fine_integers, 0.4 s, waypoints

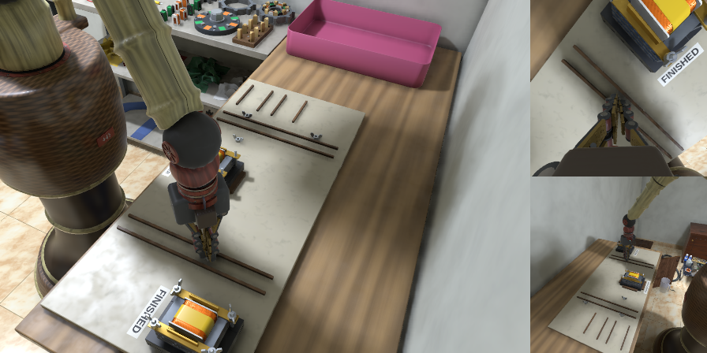R 620 -199 46, 0 0 -100, -69 -73 0, 2. Base. Camera 875 -547 692, -26 64 -72, 91 41 4
62049,-19856,4605,-29178,11598,-36,240,0,0,0

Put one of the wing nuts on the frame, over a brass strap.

62064,-19832,4906,-29184,11598,-59,0,0,-1,1
